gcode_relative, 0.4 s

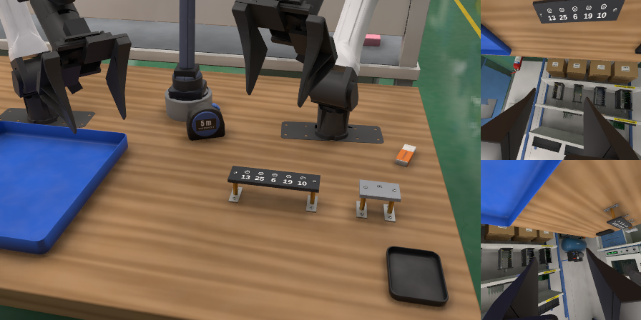R 296 -72 136, 58 54 -61, -70 71 -3, 75. L 299 193 193, 72 -31 -62, 40 92 0, 75. Camera 892 211 469, -83 -9 -55, -11 99 0

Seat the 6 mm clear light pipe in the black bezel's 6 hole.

T1 G91 G1 X0.0 Y0.0 Z0.0 A-0.1 B0.0 C0.1 S75.0
T2 G91 G1 X0.7 Y0.6 Z2.8 A0.3 B-0.7 C-0.6 S75.0
